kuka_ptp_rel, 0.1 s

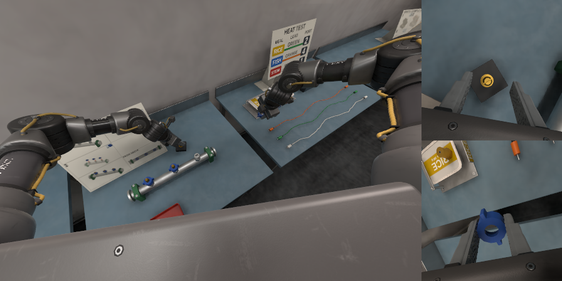R joints 99 41 -125 97 -50 -17 -140, 607 -352 183, 37 -6 -93, -91 -25 -35, 35. L joints 72 27 -103 91 -42 -22 -83, 564 107 80, 29 -32 -90, -73 -68 0, 55. Torso joints 933. Base. Head -8 57. Camera 120 -10 735, 54 -8 -84, -14 -99 0

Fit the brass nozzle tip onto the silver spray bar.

R: PTP_REL {A1 0.01, A2 0.07, A3 -0.01, A4 0.06, A5 0.02, A6 -0.02, A7 -0.02}
R: GRIP(25.3)
L: PTP_REL {A1 -0.67, A2 -0.40, A3 -0.33, A4 -1.02, A5 0.90, A6 -0.25, A7 -0.93}
L: GRIP(48.1)
